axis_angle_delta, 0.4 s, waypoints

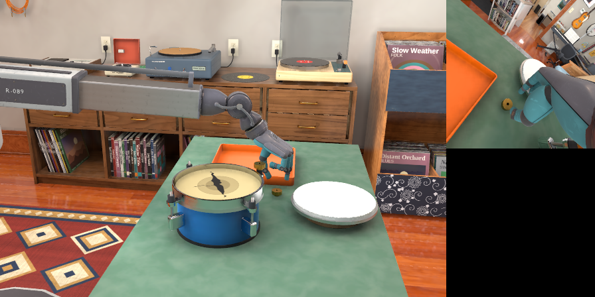R 898 -223 64, 0 1 -100, 90 -43 0, 17, tips 15 23 122, 15 73 123, 6 36 87, -9 31 78, -18 32 70. Base. Camera 443 -1351 592, 24 91 -35, 97 -25 0

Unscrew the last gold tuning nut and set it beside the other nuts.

position: -1.7 -1.6 8.1; rotation: -0.01 0.01 -1.00 28.0; gripper: 1.8; thumb: -0.1 -0.1 0.1; index: -0.1 0.0 0.0; middle: 0.0 0.0 0.0; ring: 0.0 0.0 0.0; little: 0.0 0.0 0.0
base: 0.0 0.0 0.0
